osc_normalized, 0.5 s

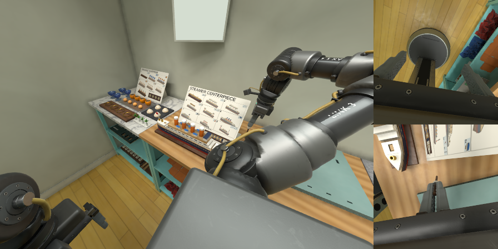R 36 -672 200, 16 -2 -99, -9 -100 1, 5. L 316 -20 190, 0 0 -100, 0 -100 0, 110. Base. Head -63 35. Camera 89 -79 553, 37 -73 -58, -89 -45 0

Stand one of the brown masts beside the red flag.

[0.656, 0.255, 0.167, 0.000, 0.009, -0.020, 1.00, 0.000, 0.000, 0.000, 0.000, 0.000, 0.000, -1.00, 0.000, 0.000, 0.000, 0.000, 0.000]
